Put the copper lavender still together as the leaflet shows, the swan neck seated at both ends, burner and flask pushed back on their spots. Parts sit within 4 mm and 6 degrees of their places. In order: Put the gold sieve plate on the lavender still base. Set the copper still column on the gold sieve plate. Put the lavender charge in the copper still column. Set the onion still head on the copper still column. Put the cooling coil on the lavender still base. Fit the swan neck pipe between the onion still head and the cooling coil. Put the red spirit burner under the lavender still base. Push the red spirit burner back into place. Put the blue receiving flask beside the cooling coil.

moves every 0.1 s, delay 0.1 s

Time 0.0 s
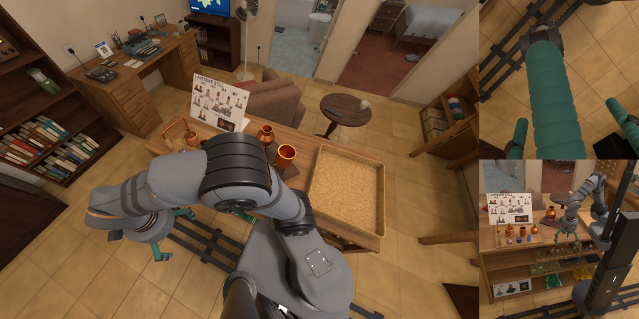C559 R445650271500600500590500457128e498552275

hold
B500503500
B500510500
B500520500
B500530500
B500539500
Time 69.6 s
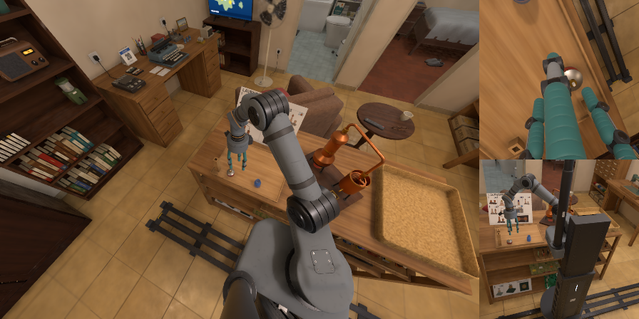C559 R494694360499599485484485402062e515581335

R485514504
R494506503
hold
hold
hold
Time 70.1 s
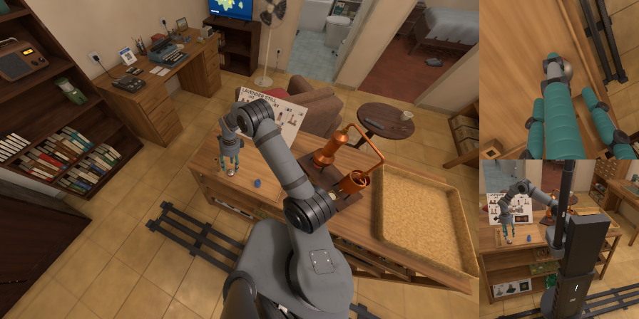C559 R488699361498599486486486402062e512585336

R500508499
R499517497
R499523496
R499523496
R499517497
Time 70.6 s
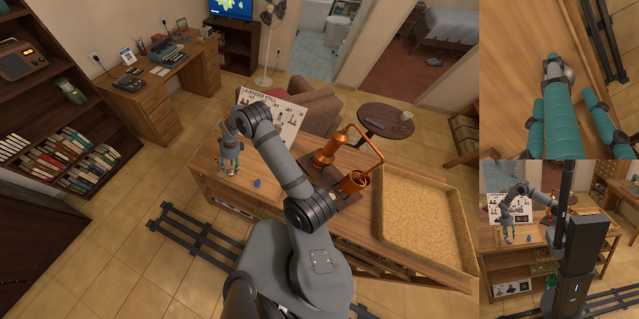C559 R488707360498599486486486402062e510590338

R499509499501500500475
R500504500
R500503499
hold
hold
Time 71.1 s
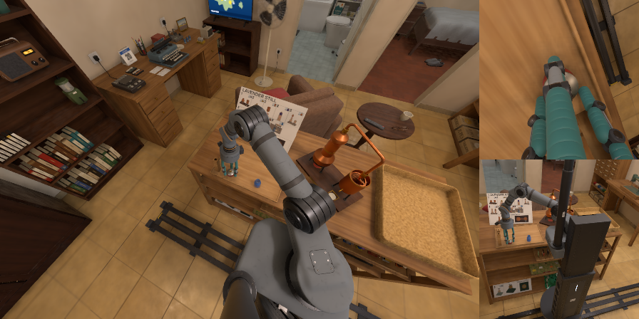C559 R487711359498599487486486402046e509592338

hold
hold
hold
R502490500500500500490
R506480501500499500500
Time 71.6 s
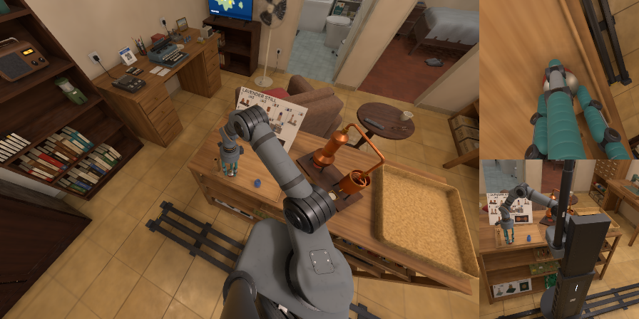C559 R487711359498599487486486402044e510591338

R520475502500494501500
R535478504501488501500
R549482507501480501500
R557486508502473501500
R561490509502467501500
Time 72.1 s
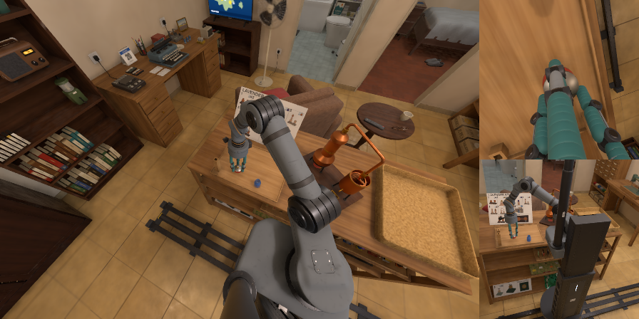C559 R504699361499599489509489401044e525579337

R560493508502464500500
R559495508502461499500
R557497508503459499500
R556498506502459499500
R556499506501459499500
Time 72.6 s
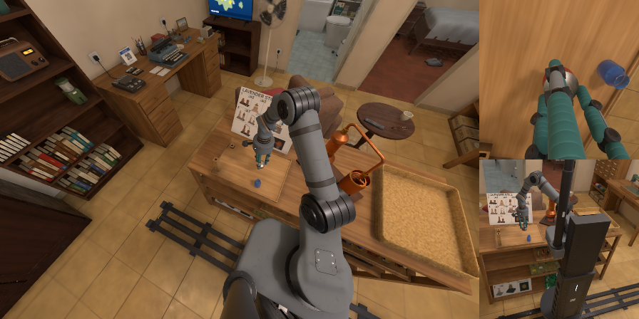C559 R536696365504600495571494430044e545574337

R557500505501458498500
R558502503501459497500
R560503501501459497500
R560504500500461496500
R562506497500465496500
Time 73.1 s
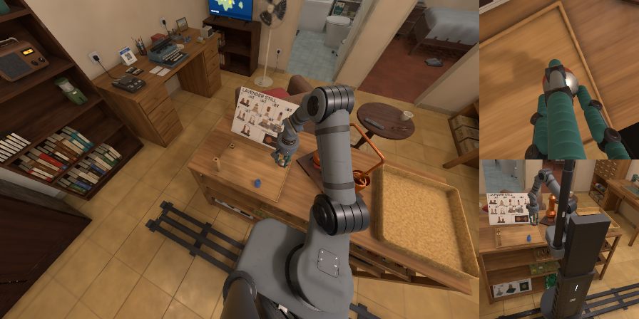C559 R564697367508600501599492492044e561573336

R561508494499469496500
R555510492499476497500
R547510492500483497500
R534508494500491498500
R521506496
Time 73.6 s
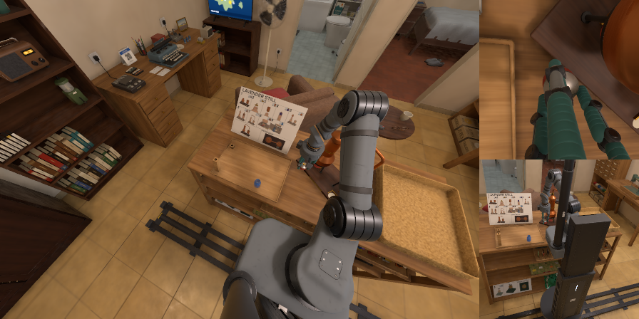C559 R596702363512599506589487544044e584577333

R510503499
hold
hold
hold
R500501500
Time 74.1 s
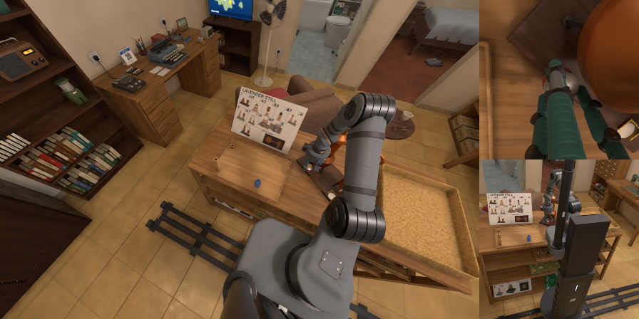C559 R600704363512599506589486544044e586577333

R501503500
R502504500
R502504499
R502504499
R502504500
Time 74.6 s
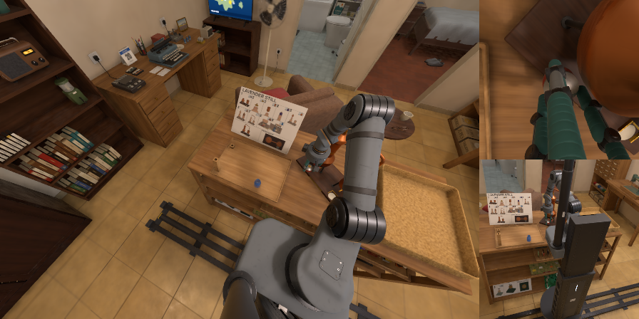C559 R601705362512599506589486544044e587579334

R501504501
R501504500
R500504500
R500505500
R500500500
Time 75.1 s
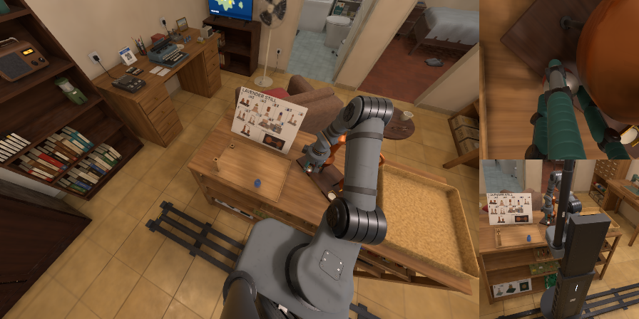C559 R601707362512599506589486544044e588581335

hold
hold
hold
hold
hold
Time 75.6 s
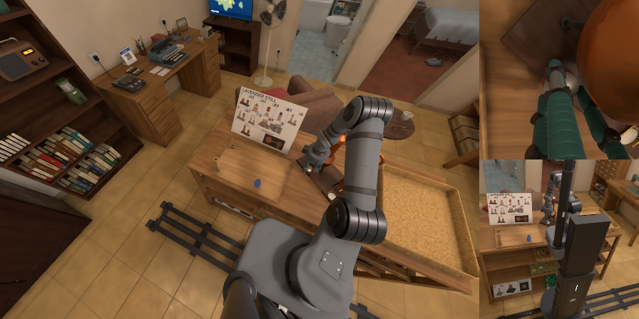C559 R601707362512599506589486544044e588581334

R500500500500500500514
hold
R500500501
hold
R500499500
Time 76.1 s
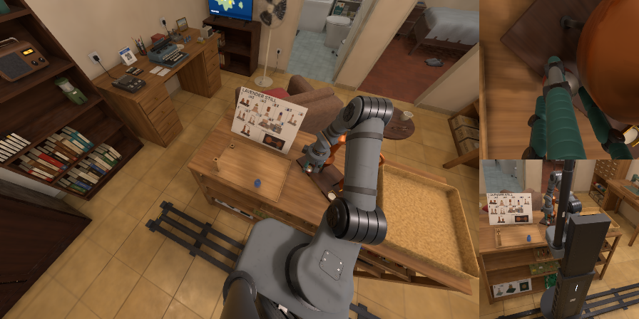C559 R601707362512599506589486544057e588581334

R499491499
R497480498500499499509
R496478495499496495500
R495483491499492489522
R496490489498490485500
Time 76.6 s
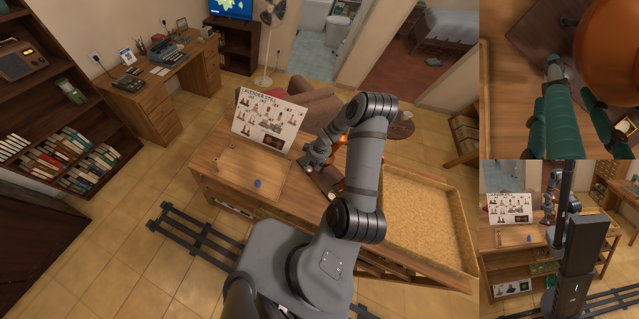C559 R600700361517598506586482548058e583574331

R498493488498488483534
R499497487497487481500
R499499486495487479540
R498501487494487478535
R498502487493487478539
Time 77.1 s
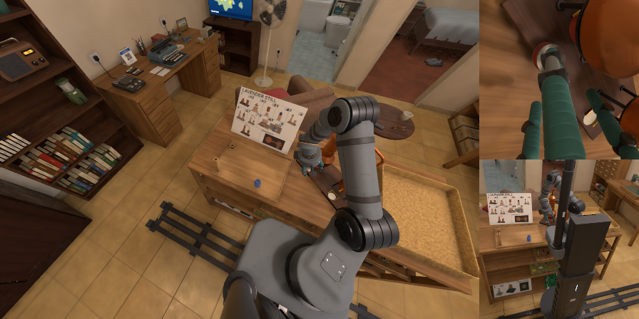C559 R599697355544590508566462565079e570576329

R499503487492487478500
R500504487491488478531
R500506487491490479500
R501508487491491481500
R503510487492493484500
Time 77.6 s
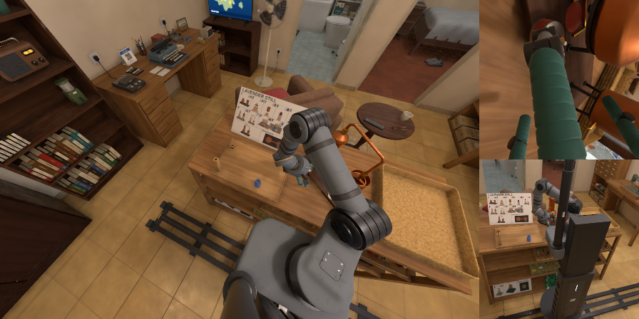C559 R599700347575565510529454584127e545595334

R505511488493495487500
R504508492496498492500
hold
R501500499500500500500
hold
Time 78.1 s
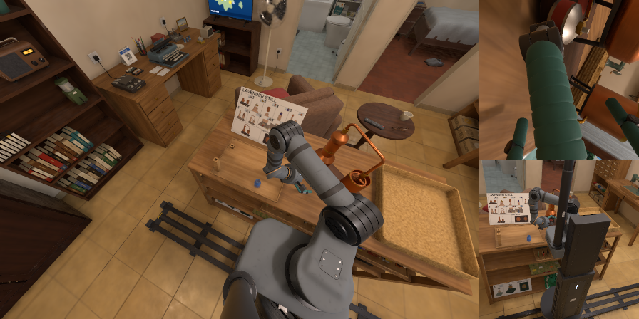C559 R600703344584553510516457589128e539605336

hold
R503500502
R506500504
R512500506
R516500508
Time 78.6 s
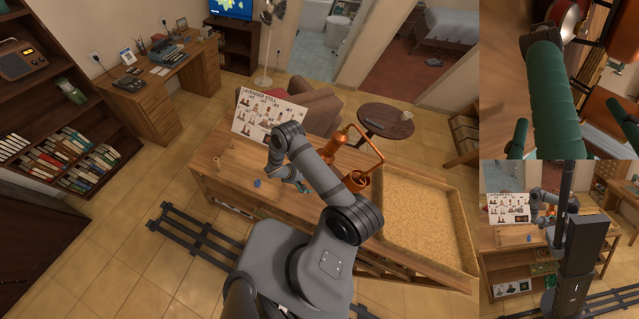C559 R602703345584553510516458589128e542605337

R518500509
R517500510
R514500508
R510500505
R506500503
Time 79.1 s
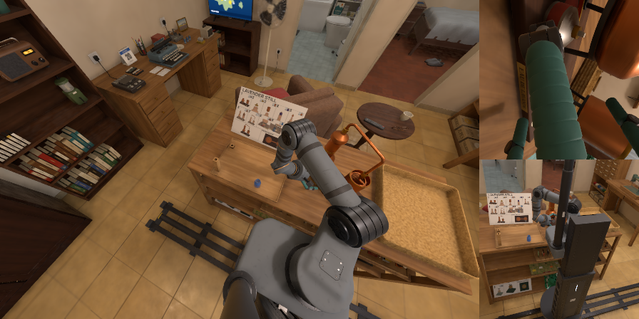C559 R610703349584553509517458589128e550605338

hold
hold
hold
R500500498
R499500496
R500500496
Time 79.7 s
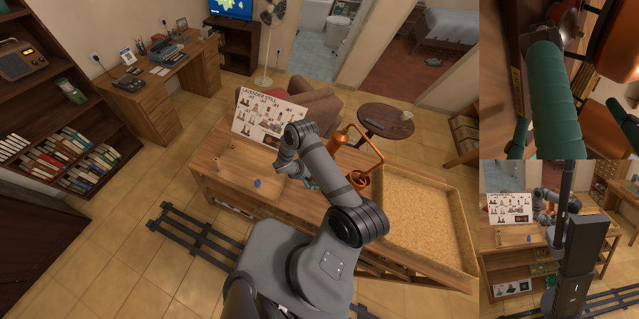C559 R612703349584553510516458589128e551605338

R502500497
R504500499
R504500502
R505500503
R505500503
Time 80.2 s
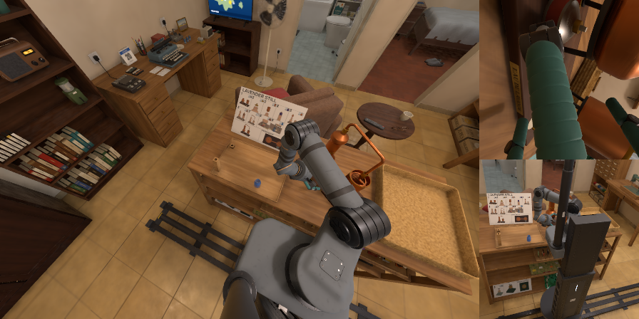C559 R613703348584553510516458589128e552605338

R505500503
R505500503
R505500503
R504500503
R504500503
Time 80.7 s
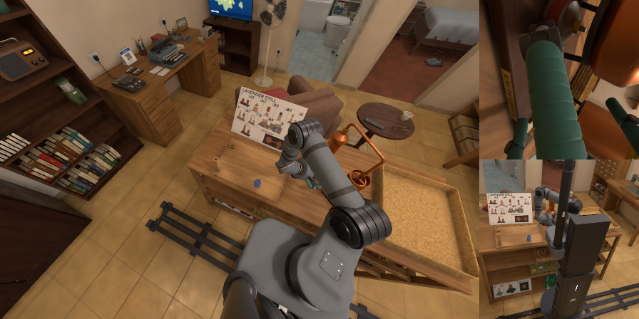C559 R616703350584553510517458589128e555605339

R504500503
R505500503
R505500503
R505500503
R504500503
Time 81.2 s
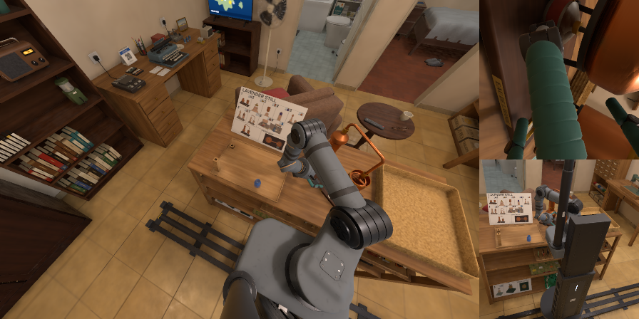C559 R618703352584553510516458589128e558605339

R504500503
R505500503
R505500503
R505500503
hold
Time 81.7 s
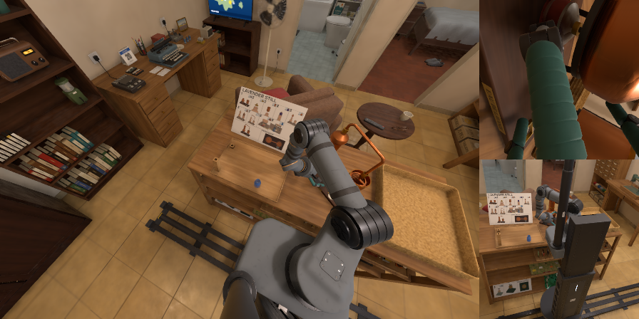C559 R620703353584553510516458589128e560605339

R500500499
hold
hold
R500500499
hold
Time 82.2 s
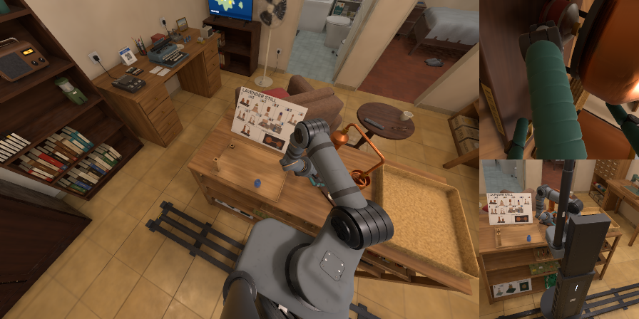C559 R620703353584553510516458589128e560605339

hold
R490499495
R479498489
R470495486500500501500
R466492484501501502492
